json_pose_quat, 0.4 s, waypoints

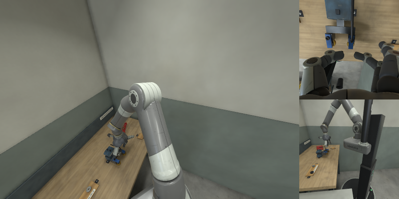R 517 97 148, -1 0 -100, 65 -76 -1, 26, tips 0 -26 158, 30 95 176, 0 24 161, -30 126 155. Base. Camera 18 115 937, 73 -39 -56, -47 -88 0
{"arm": {"position": [0.517, 0.097, 0.148], "rotation": [0.003, -0.938, -0.348, 0.007], "gripper": 0.026, "thumb": [0.000, -0.026, 0.158], "index": [0.030, 0.095, 0.176], "middle": [0.000, 0.024, 0.161], "ring": [-0.030, 0.126, 0.155]}, "base": [0.000, 0.000, 0.000]}

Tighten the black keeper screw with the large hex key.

{"arm": {"position": [0.500, 0.129, 0.178], "rotation": [0.027, -0.935, -0.351, 0.046], "gripper": 0.027, "index": [0.030, 0.087, 0.177]}, "base": [0.000, 0.000, -0.001]}
